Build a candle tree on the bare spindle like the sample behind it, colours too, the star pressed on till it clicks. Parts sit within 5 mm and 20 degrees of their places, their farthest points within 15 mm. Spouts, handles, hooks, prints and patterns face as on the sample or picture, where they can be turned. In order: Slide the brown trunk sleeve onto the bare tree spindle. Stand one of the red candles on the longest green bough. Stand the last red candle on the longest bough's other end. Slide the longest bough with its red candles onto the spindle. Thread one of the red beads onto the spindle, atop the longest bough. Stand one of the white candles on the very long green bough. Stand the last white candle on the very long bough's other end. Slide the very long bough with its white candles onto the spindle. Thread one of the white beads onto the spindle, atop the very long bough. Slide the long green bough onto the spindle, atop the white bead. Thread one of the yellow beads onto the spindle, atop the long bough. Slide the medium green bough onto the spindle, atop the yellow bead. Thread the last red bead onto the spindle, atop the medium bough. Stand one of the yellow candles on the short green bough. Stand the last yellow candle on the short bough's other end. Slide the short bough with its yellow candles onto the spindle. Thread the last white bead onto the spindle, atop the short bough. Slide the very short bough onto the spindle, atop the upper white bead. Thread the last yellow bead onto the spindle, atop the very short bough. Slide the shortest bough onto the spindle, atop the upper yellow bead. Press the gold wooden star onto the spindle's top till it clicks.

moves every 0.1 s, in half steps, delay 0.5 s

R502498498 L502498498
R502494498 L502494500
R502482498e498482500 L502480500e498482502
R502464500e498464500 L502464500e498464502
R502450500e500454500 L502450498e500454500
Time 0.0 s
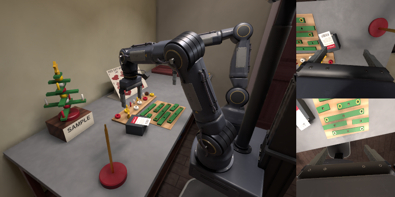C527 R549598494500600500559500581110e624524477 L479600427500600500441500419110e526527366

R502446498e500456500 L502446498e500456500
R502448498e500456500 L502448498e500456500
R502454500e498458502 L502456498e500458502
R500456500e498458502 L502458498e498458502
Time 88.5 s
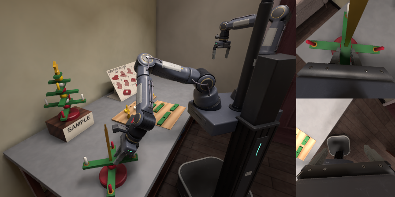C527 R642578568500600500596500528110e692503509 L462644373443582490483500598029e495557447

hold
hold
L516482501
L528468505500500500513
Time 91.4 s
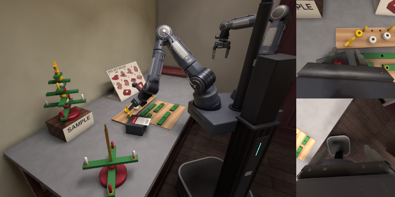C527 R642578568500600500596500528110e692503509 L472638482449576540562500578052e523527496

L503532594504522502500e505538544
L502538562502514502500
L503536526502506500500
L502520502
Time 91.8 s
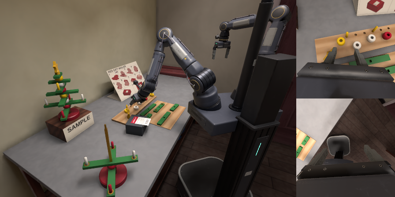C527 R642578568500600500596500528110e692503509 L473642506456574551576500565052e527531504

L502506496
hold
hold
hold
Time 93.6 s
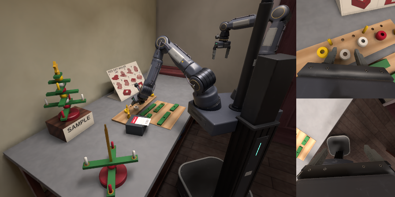C527 R642578568500600500596500528110e692503509 L473655520462573556582500557052e523545514

hold
L502498500500500500460
L502498500500500500460
L502498500500500500460
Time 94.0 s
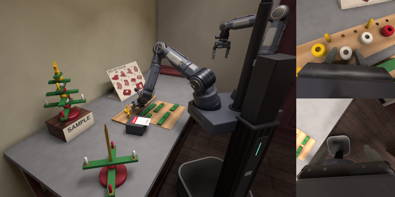C527 R642578568500600500596500528110e692503509 L473663520462573556582500557052e521552515

hold
L500498498500500500460
hold
hold
hold
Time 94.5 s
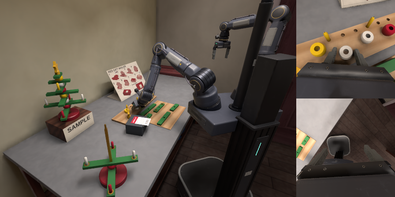C527 R642578568500600500596500528110e692503509 L473663520462573556582500557040e521552515

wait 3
L504480498e510486502
L504458494e516464495
L503434478e515442477
L501426458e511434464
L498424432500498502500
L497432416500496500500
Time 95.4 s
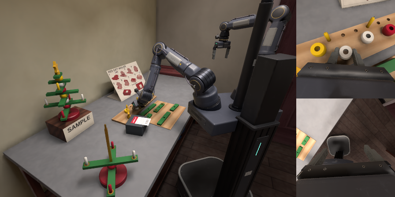C527 R642578568500600500596500528110e692503509 L473663520462573556582500557040e521551515

L497436406500496500500
L497438408500496500500e496454444
L499440408500496500500e500458446
L499440408e502460444
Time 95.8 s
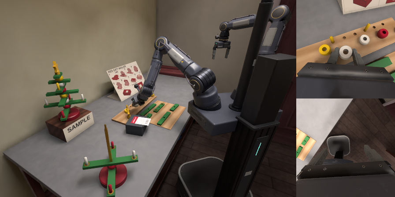C527 R642578568500600500596500528110e692503509 L473650514462573556582500557040e524538508

L497440404500496500500e504464442
L497440404500496500500e504468446
L497442402500496500500e502474448
L497446400500496500500e498480450
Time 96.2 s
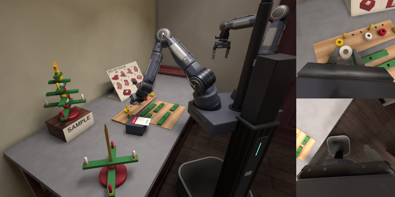C527 R642578568500600500596500528110e692503509 L472636495460573555581500559040e523528496

L497450402500496500500e494488452
L497450398500496500500e491492454
L499452396500496500500e485500454
L499456398e481506457
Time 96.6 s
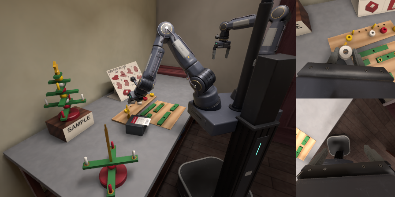C527 R642578568500600500596500528110e692503509 L471624475458573554579500561040e523521484

L497458396500496500500e477512455
L497458396e472518453
L497460396500496502500e468524451
L499460394500496502500e468528447
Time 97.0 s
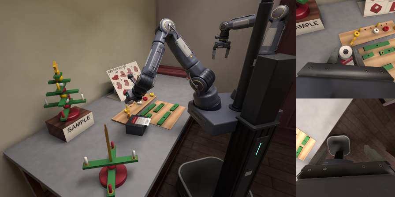C527 R642578568500600500596500528110e692503509 L470614455457573553577500564040e521519475

L499462394500496500500e468530441
L498462392500496500500e470532435
L497462394500496502500
L499462396500496502500e495520422
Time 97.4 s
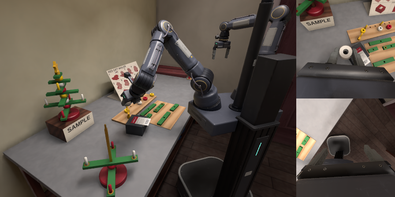C527 R642578568500600500596500528110e692504509 L469605433456573552576500565040e516522465

L499462398500496500500e513508414
L499464408500496500500e521502419
L500472426e514506438
L502480448498496502500e511506456
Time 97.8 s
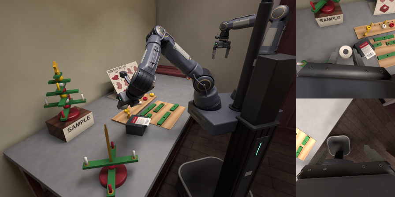C527 R642578568500600500596500528110e692503509 L468597411455573550574500567040e510529452

L501490476e505502482
Le504500494
L502498500500500500500
hold
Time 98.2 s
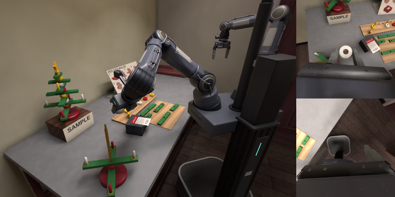C527 R642578568500600500596500528110e692503509 L467590391454573550573499569040e512531435

L500498498
L492500486
L481502471
L468502453
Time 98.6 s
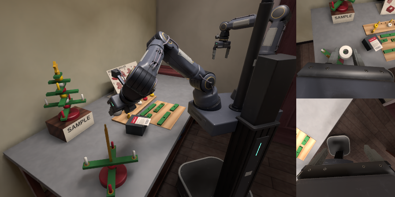C527 R642578568500600500596500528110e692504509 L466588386452573549572500570040e513531432

L460504443
L466512453
L481520473
L492526488
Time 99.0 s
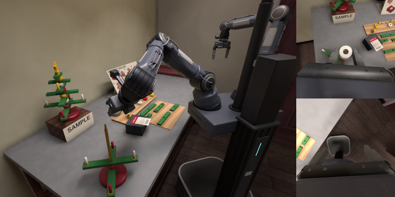C527 R642578568500600500596500528110e692504509 L464589384453574549572500570040e512534429

L500530496
L502536500
L502544500
L502564500
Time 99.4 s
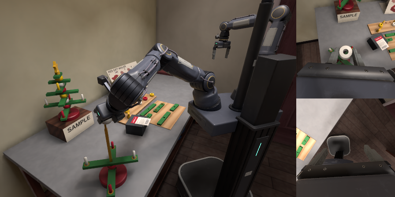C527 R642578568500600500596500528110e692504509 L457591374453573549572500570040e511543419

L502582500e482538497
L502598502e480546493
L502604502e482550493
L504602500e486552488
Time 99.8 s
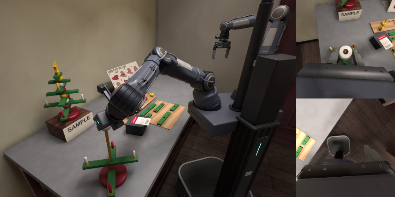C527 R642578568500600500596500528110e692504509 L457599374452573549572500570040e510546419

L504600500e488556488
L502584500
L502566500
L502542500
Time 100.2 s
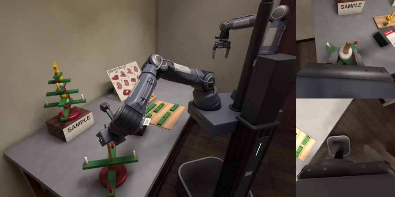C527 R642578568500600500596500528110e692503509 L457619374452573549572500570040e506555417

L502526500500500500513
L502510500
hold
L502498500
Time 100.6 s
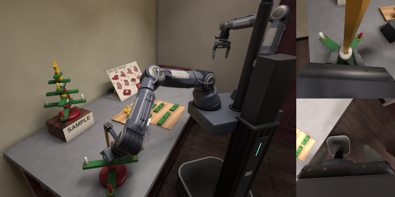C527 R642578568500600500596500528110e692504509 L457638374453573549572500570040e504565415

hold
hold
hold
hold
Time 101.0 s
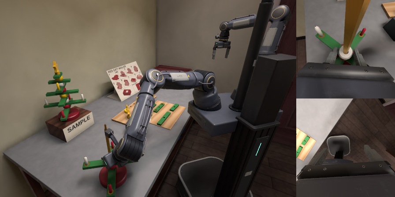C527 R642578568500600500596500528110e692504509 L457641374453573549572500570053e504567414

L502498502
hold
L502498502
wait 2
L512484492
L521468481500500500487
L533454479
L540450487
L555456516
L566462550e490442548
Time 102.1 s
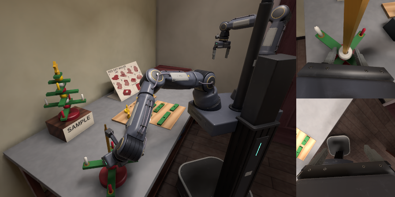C527 R642578568500600500596500528110e692504509 L458640374453573549572500570053e504567414

L571470578
L569478588500502500500
L565484598500508500500
L555490602500514498500
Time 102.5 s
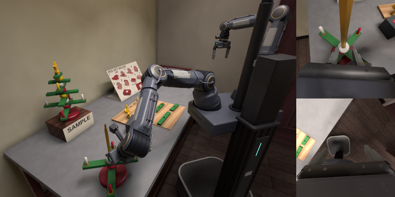C527 R642578568500600500596500528110e692504509 L466631371452573549572500570040e506559415

L544498613500522498500
L534506613498526496500e502462564
L524514617498532496500e500468566
L516518618498536498500e502472564
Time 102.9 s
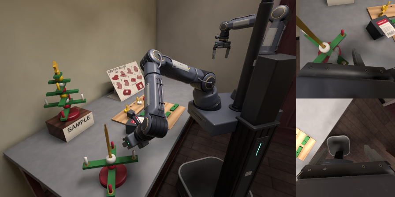C527 R642578568500600500596500528110e692503509 L480626388453573549572501569040e505545428

L510520618498538498500
L510520614496536498500
L512520612496536498500
L512518614498536498500
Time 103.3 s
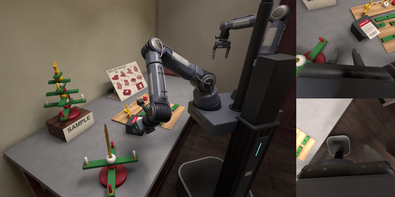C527 R642578568500600500596500528110e692503509 L487627412463575555583500555040e506536441

L510518614498536498500
L510520616496536498500
L512520614496536500500e514486556
L512518612496536500500e514492556
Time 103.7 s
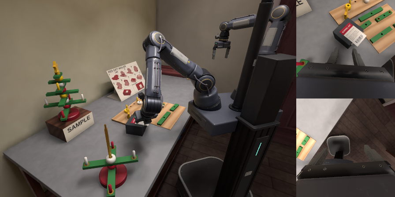C527 R642578568500600500596500528110e692503509 L490632436479577561595500532040e508530453

L512518610496536500500
L510520610496536500500
L510518608498534500500
L510520610498536500500
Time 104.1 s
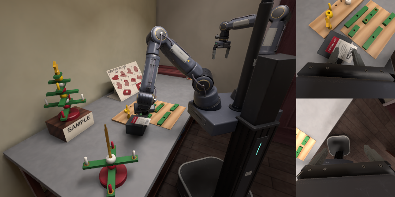C527 R642578568500600500596500528110e692503509 L492636460496578562600500506040e512526465

L510518608496536502500
L510520608496536502500
L509524600498532502500
L509532590498528502500e500534560
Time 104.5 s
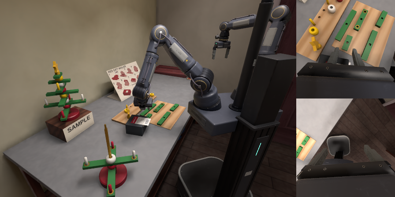C527 R642578568500600500596500528110e692503509 L494641484512580559598500480040e515526475

L506538558498518502500
L503536524500508502500
L500522502
hold
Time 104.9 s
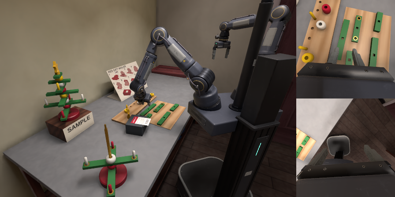C527 R642578568500600500596500528110e692503509 L496646506526581552590500456040e516529487

hold
hold
hold
hold
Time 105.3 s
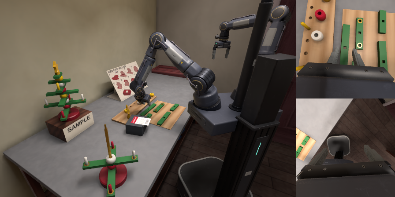C527 R642578568500600500596500528110e692503509 L497653514530582549585500448040e514535493

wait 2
L500516498
L500536498
L500546498
L500542500
L500536500
L502530500
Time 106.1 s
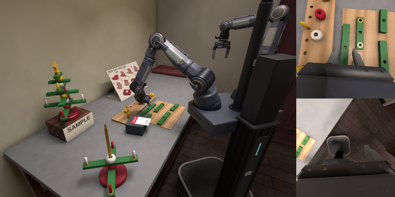C527 R642578568500600500596500528110e692503509 L497653514529582549585500448040e514536494

L502516498
hold
hold
L502498500500500500460
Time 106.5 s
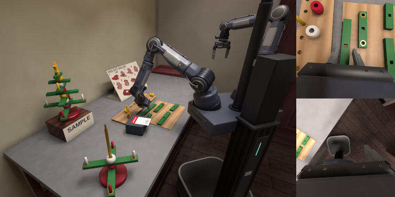C527 R642578568500600500596500528110e692503509 L496662514530582549585500448040e510544495

hold
hold
hold
hold
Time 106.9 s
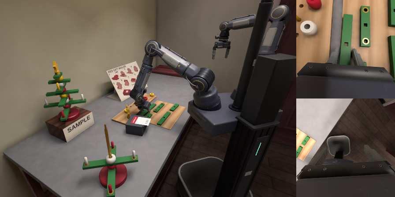C527 R642578568500600500596500528110e692503509 L496665514530582549585500448040e509546495

hold
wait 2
L502478498
L502456494500502500500
L501436480500510500500
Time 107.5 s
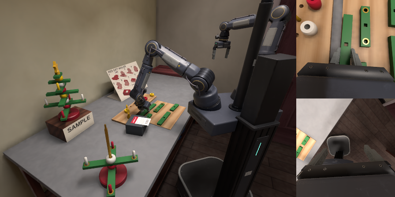C527 R642578568500600500596500528110e692503509 L496665514530582549585500448029e509546495

L499428464500520500500
L494434446500530500500e516468485
L490444436500538500500
L490450432500540498500
L488450430500540498500
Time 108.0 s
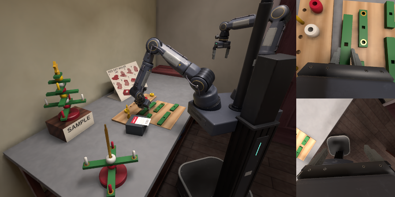C527 R642578568500600500596500528110e692503509 L496658512531582548584500446029e511539493

L490452432500538500500
L490452432500538500500
L490452432500540500500
L490454432500540500500
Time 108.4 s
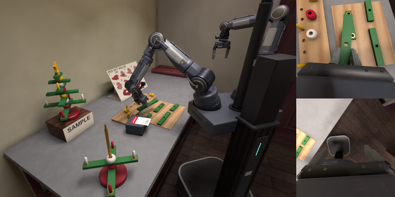C527 R642578568500600500596500528110e692504509 L494645500542582539568500427029e514534490

L488454430500540500500
L488454428500538500500
L488456428500538500500
L488458428500540500500
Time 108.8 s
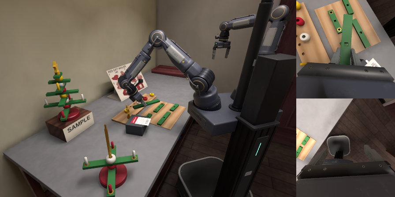C527 R642578568500600500596500528110e692504509 L491636486551582526545500411029e514531485

L486458428500540500500
L484458426500538500500
L486460424498538500500
L486462426498540500500
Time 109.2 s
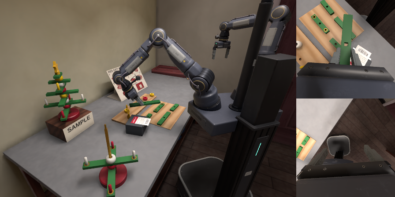C527 R642578568500600500596500528110e692504509 L488626472556582511518500402029e514529481

L484462426500540500500e502494492
L484464424500538500500
L483466422500538500500
L483468422500540500500
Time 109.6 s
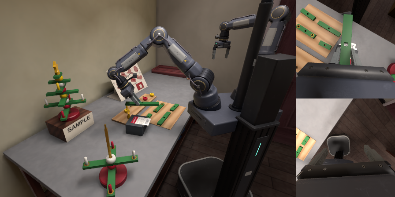C527 R642578568500600500596500528110e692504509 L484618456557582494490500401029e514527477

L481468423500540500500
L482468425498540500500
L481468423498538500500
L479468423500538500500
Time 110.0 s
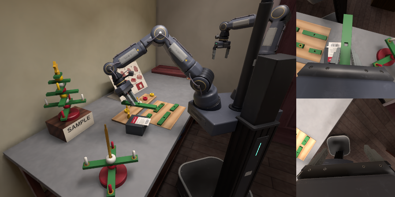C527 R642578568500600500596500528110e692503509 L480611441553582479462500408029e515525475

L479468423500538500500
L479468421500540502500
L481468423500540502500
L479468423500540500500
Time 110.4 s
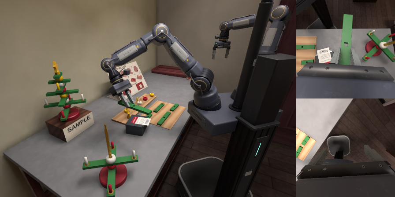C527 R642578568500600500596500528110e692503509 L475604425545582464437500422029e516523470

L480468425498540500500
L480468425498538502500
L480468427500538502500
L480470433500536500500
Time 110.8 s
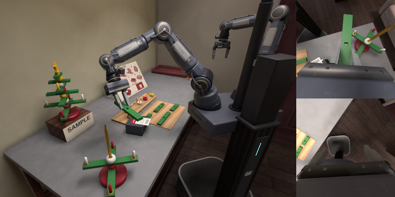C527 R642578568500600500596500528110e692503509 L470598409533582453418500443029e518520465

L486476446500528500500
L491484464500520500500
L497492482
hold
